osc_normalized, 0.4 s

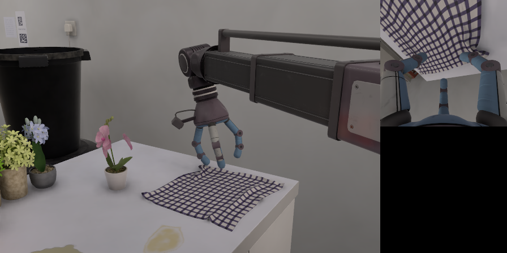R 758 128 1034, -21 -21 -96, 95 -28 -14, 73, tips 0 -45 147, 39 22 147, -39 23 146. Camera -77 369 1367, 94 -18 -28, -19 -98 0

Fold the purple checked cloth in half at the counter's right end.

[0.008, 0.000, -0.031, -0.007, 0.003, 0.000, -0.04, 0.000, 0.000, 0.000, 0.000, 0.000, 0.000, 0.000, 0.000, 0.000]
